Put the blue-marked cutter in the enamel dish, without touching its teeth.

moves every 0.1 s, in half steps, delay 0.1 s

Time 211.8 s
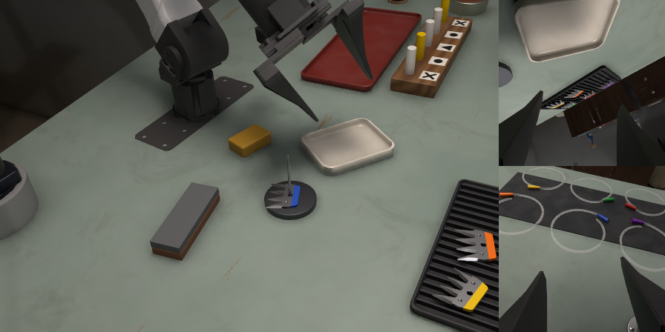C537 R425573268581550469484468407075 L520577385559566453580447528075

hold
L496500498498496504500
L491498493495492512500
L479498486492482523500
L466494479489468537494
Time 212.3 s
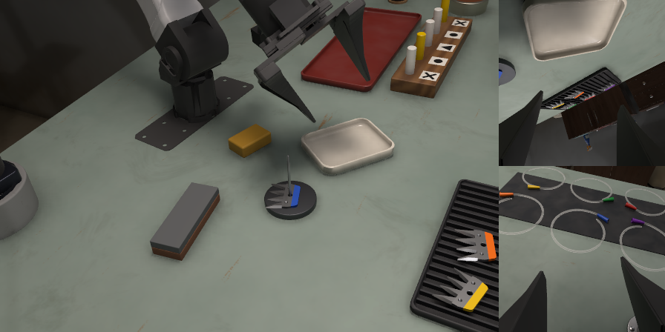C537 R425573268581550469484468407075 L519577385557568454582452532075

L454494470486456545500
L450496468488446549496
L446498468492440550500
L444498470494436546496
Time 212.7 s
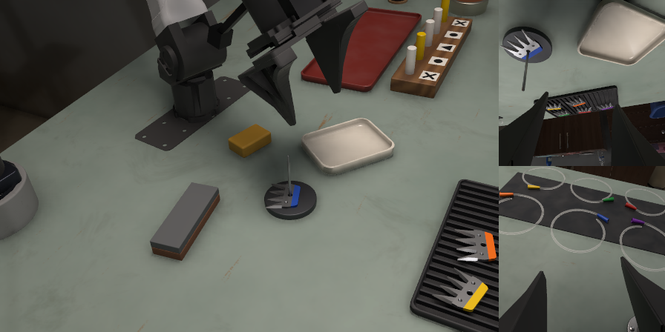C537 R425573268581550469484468407075 L510577379547581464578482560065

L442500467497432538500
L445504466501430532500
L451506466504434524500
L460506475505444516500
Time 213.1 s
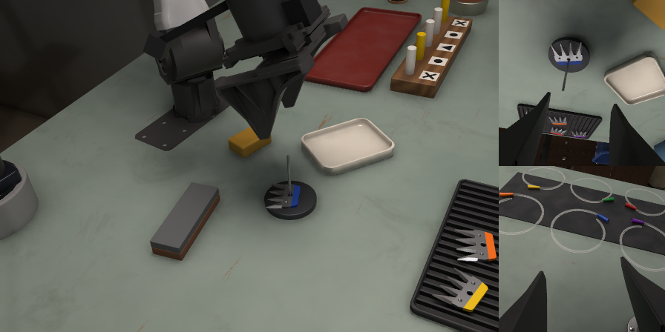C537 R425573268581550469484468407075 L498578372536591481545500589061

L469506484505458508500
L481506490504470504500
L491504493502484502500
hold
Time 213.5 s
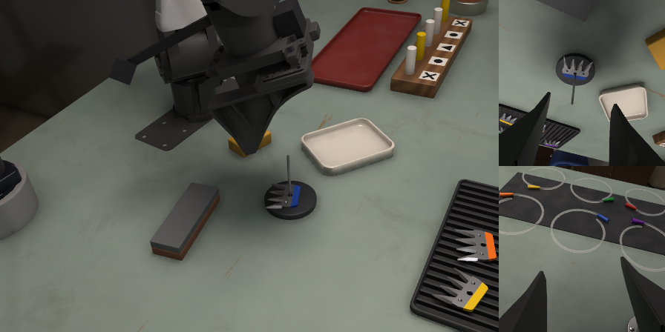C537 R425573268581550469484468407075 L493579369533594493520501598061

hold
L502500498
L506510496500500498500
L511524491498502496497
L523546488496504496500
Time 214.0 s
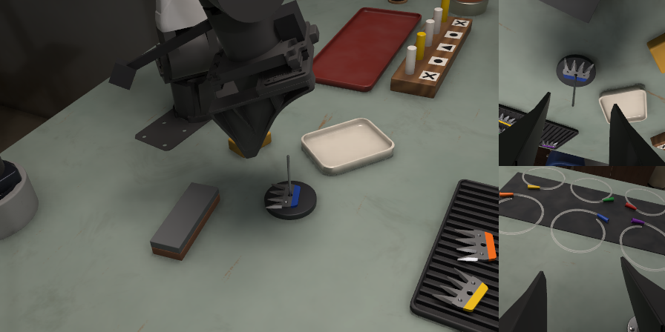C537 R425573268581550469484468407075 L493580368534594493518501598060

L533562489496506494493
L539566491496506494500
L535562493496504496500
L527548494498502498500
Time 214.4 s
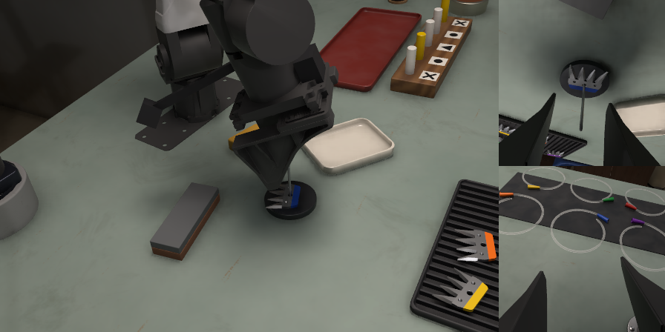C537 R425573268581550469484468407075 L499591366537592489522503597051

L514532497
L506516498
hold
hold
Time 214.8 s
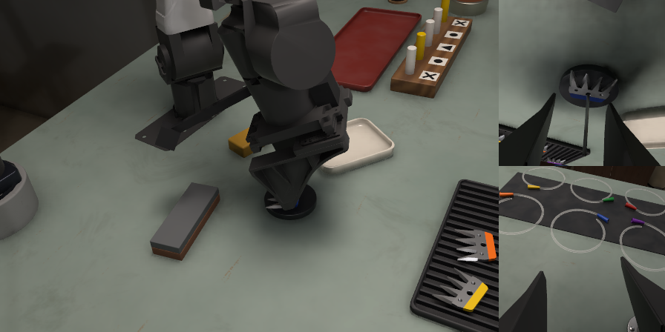C537 R425573268581550469484468407075 L502596365538592488523504597051

hold
L499510508
L499514512
L499516512
L498514506
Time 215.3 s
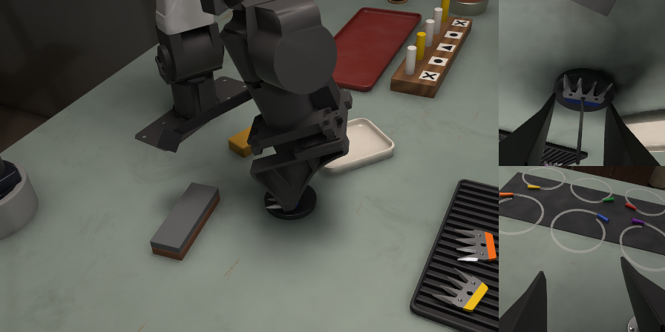C537 R425573268581550469484468407075 L502598366538592489523503597051

hold
hold
L500508502498500500485
hold
hold
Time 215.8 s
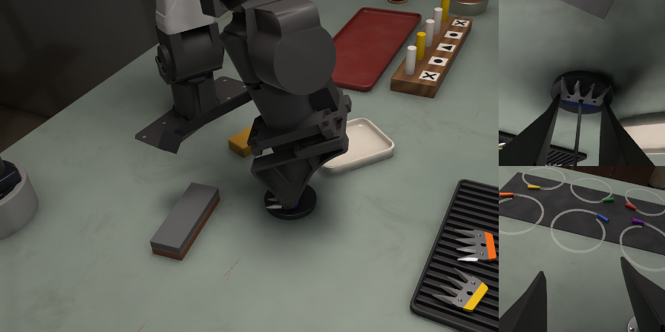C537 R425573268581550469484468407075 L502598366538591488523504597039

hold
L498506502
L498498500502502502496
L496484496
L498462496
L498444496
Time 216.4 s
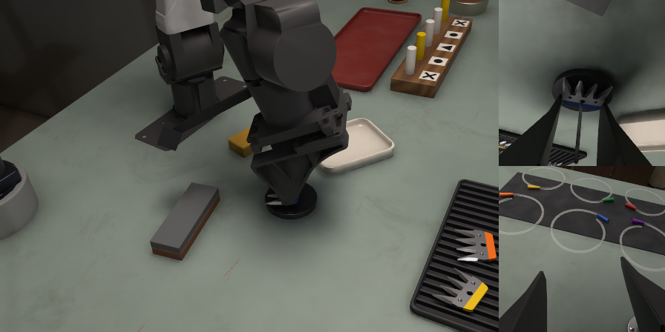C537 R425573268581550469484468407075 L502596366538592488523503597038

L500434496498500500500
L500432496
L500434498
L504436504
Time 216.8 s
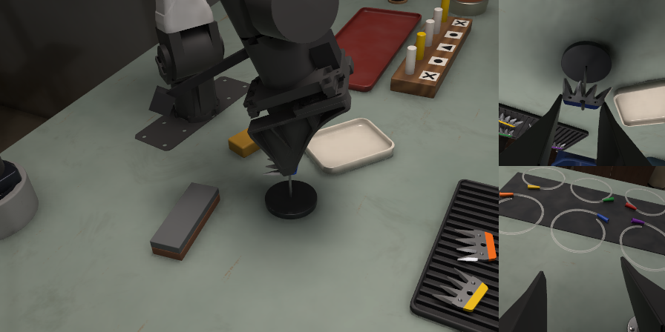C537 R425573268581550469484468407075 L503585366538592489523503597038

L516448521
L533468543
L547498564
L554526572
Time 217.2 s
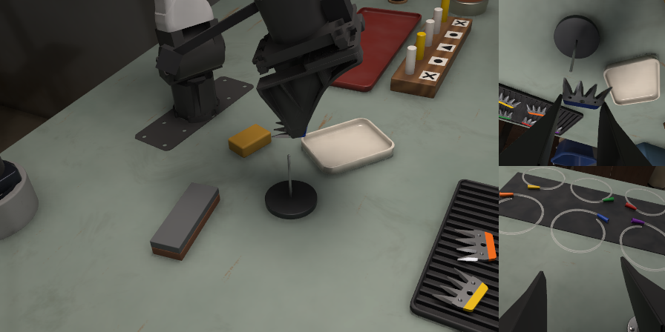C537 R425573268581550469484468407075 L507577371538592488523503597038

L552550572500502500500
L549560566
L540562549
L529558534
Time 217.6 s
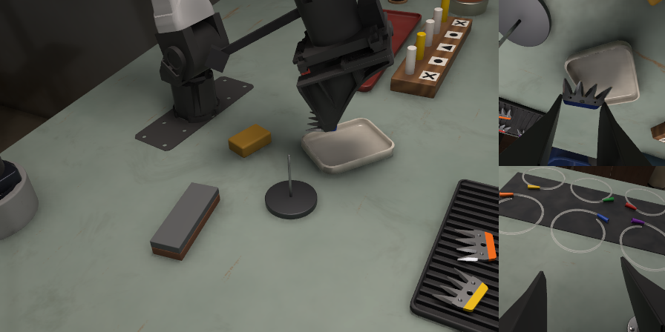C537 R425573268581550469484468407075 L518586385538592488524502597038

L517544517
L509532511
hold
hold
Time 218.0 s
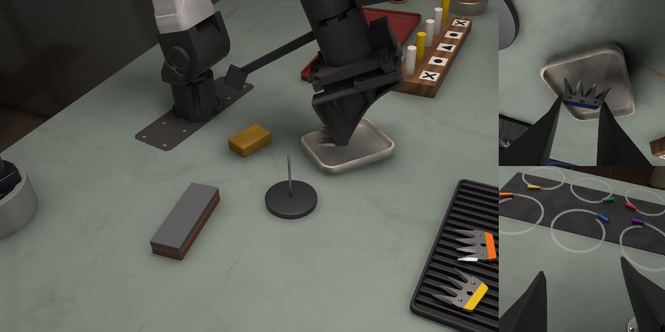C537 R425573268581550469484468407075 L521594389538592488524503597038

hold
L511506507500502498500
L523512512
L521522512500500498500
L511530507
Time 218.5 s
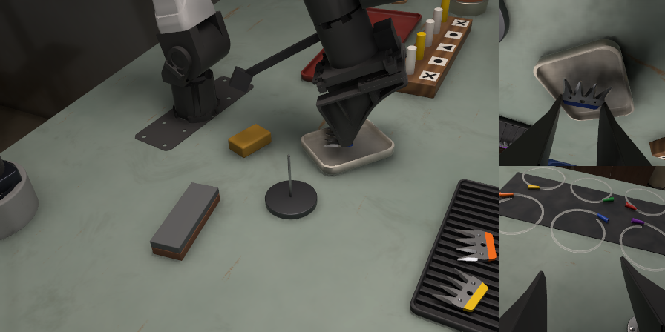C537 R425573268581550469484468407075 L523595390539591488525502597038

L504528502
L502520500
L502512500
hold
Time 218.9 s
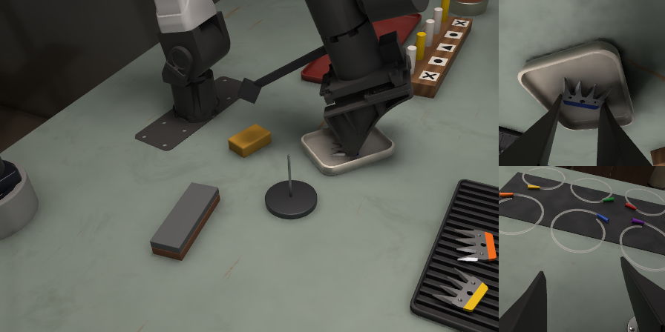C537 R425573268581550469484468407075 L525599391540591488524502597038

hold
hold
L496508500
L496506500500500502511
L498506502500500502500
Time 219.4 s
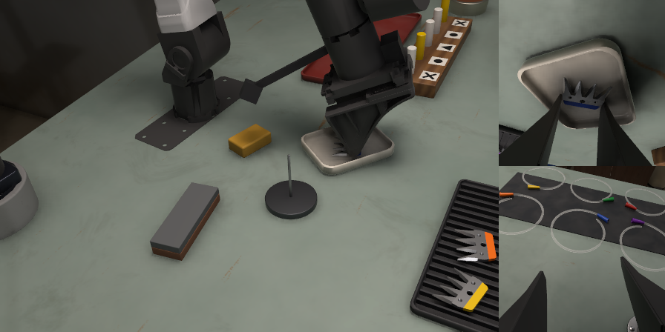C537 R425573268581550469484468407075 L525599391541591488524502597038

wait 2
L496504500
L496494500
L496478502
L496452504
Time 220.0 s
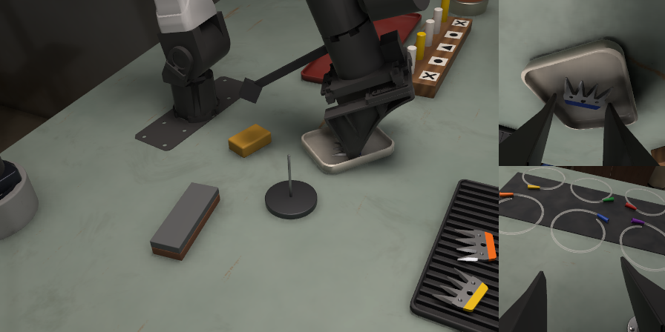C537 R425573268581550469484468407075 L525598391540591488524502597049

L498428504498500500525
L488414503
L475414508
L467426511
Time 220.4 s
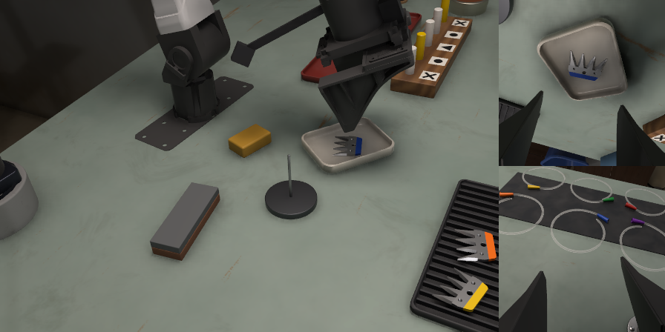C537 R425573268581550469484468407075 L523585392540591488524502597074

L465442511
L471462508
L482474505
L492486501
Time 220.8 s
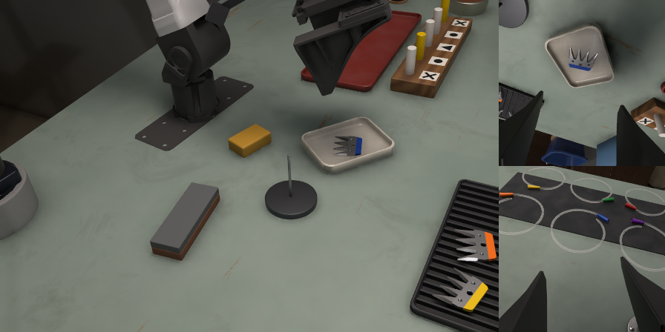C537 R425573268581550469484468407075 L517575394539591488525502597074

hold
hold
hold
hold
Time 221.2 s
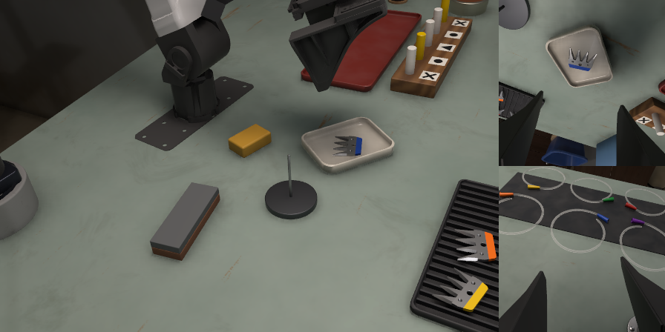C537 R425573268581550469484468407075 L516575394539591488525502597074

hold
hold
hold
hold
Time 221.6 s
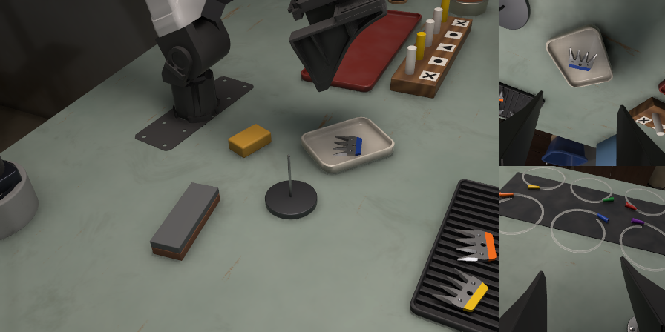C537 R425573268581550469484468407075 L516575394539591488525503597074

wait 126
L500496500
done
